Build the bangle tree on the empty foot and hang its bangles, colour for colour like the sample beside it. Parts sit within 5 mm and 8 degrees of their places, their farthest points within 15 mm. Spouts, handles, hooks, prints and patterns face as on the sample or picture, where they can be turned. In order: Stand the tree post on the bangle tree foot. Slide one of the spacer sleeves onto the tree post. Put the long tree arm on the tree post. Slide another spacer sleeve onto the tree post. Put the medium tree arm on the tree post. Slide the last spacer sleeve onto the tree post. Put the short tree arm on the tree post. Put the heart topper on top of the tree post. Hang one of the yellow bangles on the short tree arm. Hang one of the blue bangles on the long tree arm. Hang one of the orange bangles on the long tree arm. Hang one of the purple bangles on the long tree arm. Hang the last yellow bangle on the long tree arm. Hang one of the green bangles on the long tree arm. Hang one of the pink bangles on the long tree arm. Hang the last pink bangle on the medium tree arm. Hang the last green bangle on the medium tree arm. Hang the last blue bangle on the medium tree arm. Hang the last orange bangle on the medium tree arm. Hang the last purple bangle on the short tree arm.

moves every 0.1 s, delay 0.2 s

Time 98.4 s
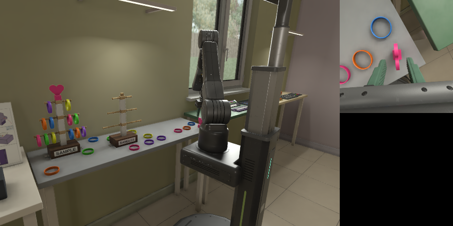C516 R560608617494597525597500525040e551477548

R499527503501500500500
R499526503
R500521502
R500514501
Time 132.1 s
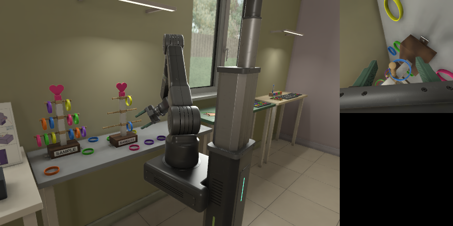C516 R453605560418557499550572452076e502486521

R538507525502507482500
R539508524501507482500
R540509524501507482500
R540509523502507482500
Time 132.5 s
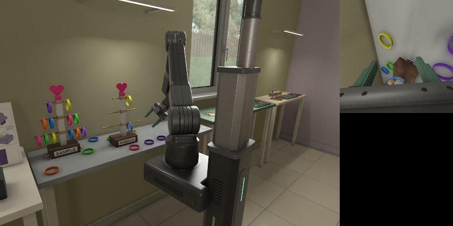C516 R469607572435575508561559447076e505483518

R540509523502507482500
R540509522502507482500
R541509523502507482500
R541508523502507482500
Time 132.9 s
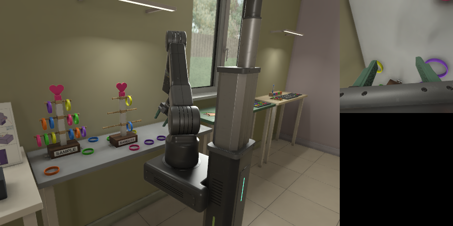C516 R486611582457589515569544442076e505483518

R542509522502507482500
R542509521502507482500
R542508522502507482500
R542508522502507482500
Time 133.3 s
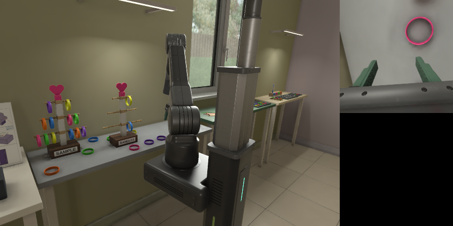C516 R504615592482596521572527436076e505486521

R542508522502507482500
R541507520502506482500
R536506517502505484500
R530505514502505487500
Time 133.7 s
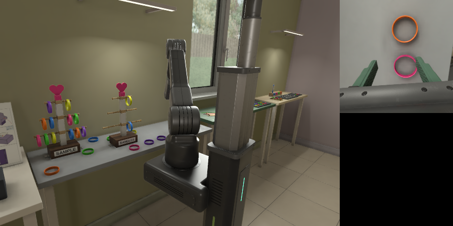C516 R521618603509597524570511429076e506492527

R521504510502504491500
R514502506501502494500
hold
hold
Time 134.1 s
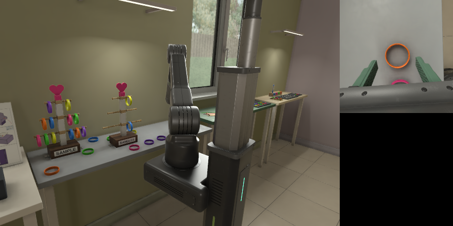C516 R532620608526593525566501425076e508498532

R500499499
hold
R501500499
R502505500501500499500
R503512501
R503517502
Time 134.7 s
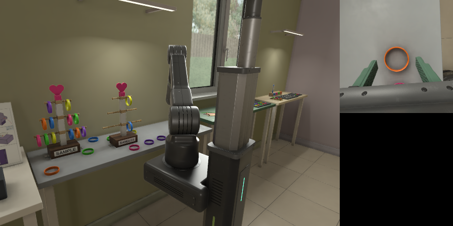C516 R533621609528593525566500425076e508499533

R503518502
R502514501
R502509500
R501503500
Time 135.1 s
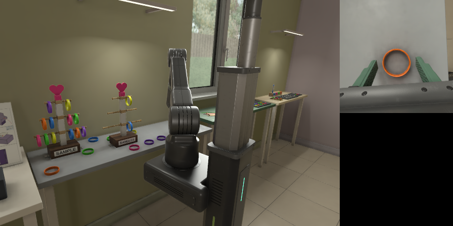C516 R535627610528592525566500425076e508503536

hold
hold
hold
R500499499500500500495
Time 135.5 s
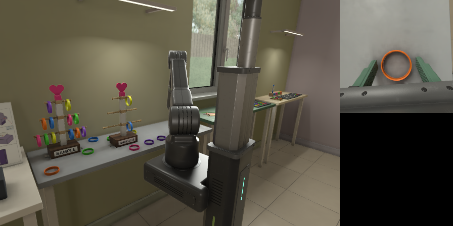C516 R535630611528592525566500425076e509505537

hold
hold
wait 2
R500499498500500500495
hold
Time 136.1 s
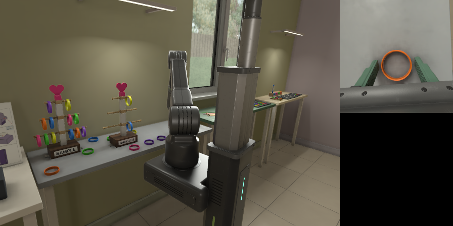C516 R535630611528592525566500425071e509505537

R500499499500500500495
hold
R500499499500500500495
hold
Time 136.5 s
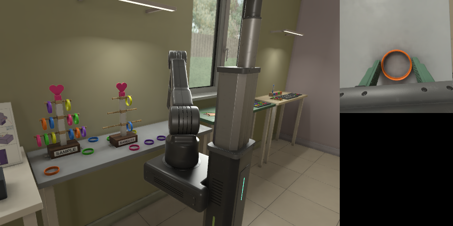C516 R535630611528593525566500425061e509505537

R500499499501500500495
R500494499
R499486498500500500500
R492479494497500503500
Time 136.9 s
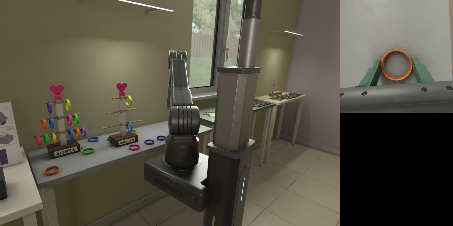C516 R535630610528592526566500425060e509505537

R479478487493499509500
R470482481491498514500
R466488479490498516500
R464491479489498517500
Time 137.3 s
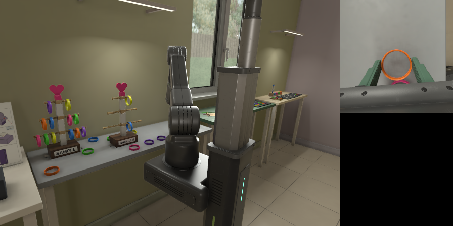C516 R529622607521596520567501426060e508500534

R464493479488498517500
R464493479489498517500
R465493479489497517500
R466492479489497518500
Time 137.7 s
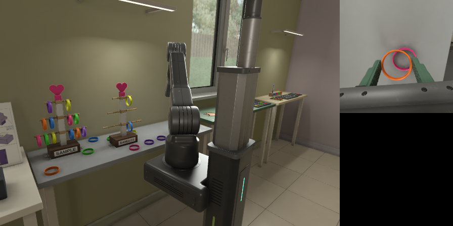C516 R515619598497600505568505427060e507495530

R467493479489498518500
R467493479489498517500
R466493478489497517500
R466492479489497517500
